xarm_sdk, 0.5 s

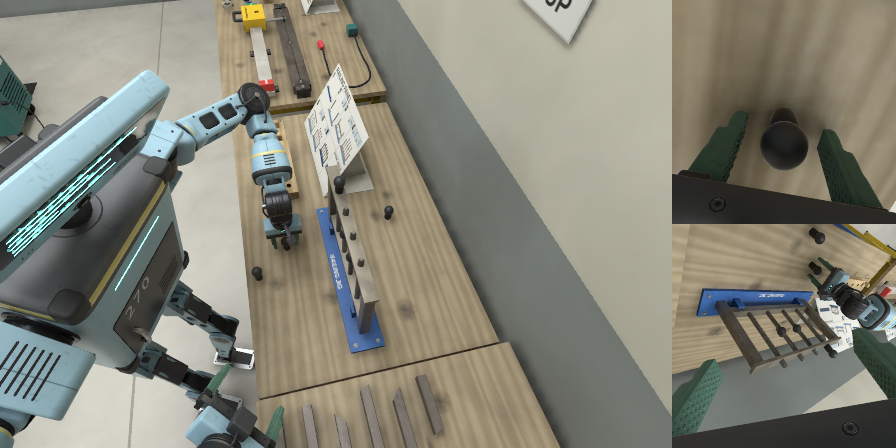R 409 -191 381, -3 76 -65, -85 33 42, 110. L 287 322 29, 0 -1 -100, -91 -41 0, 60. Base. Camera 578 -290 1088, -11 56 -82, 98 20 0
right.set_servo_cartesian([409.5, -191.5, 380.8, 147.1, 39.6, -133.4])
right.set_gripper_position(850)
left.set_servo_cartesian([287.0, 322.2, 28.6, 179.8, -0.5, -65.7])
left.set_gripper_position(464)
base.move(0.0, 0.0, 0.0)

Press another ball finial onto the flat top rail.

right.set_servo_cartesian([409.5, -191.6, 380.8, 147.1, 39.6, -133.4])
left.set_servo_cartesian([286.7, 322.1, 27.8, 179.9, -0.6, -65.7])
left.set_gripper_position(155)
base.move(0.1, 0.2, 0.0)
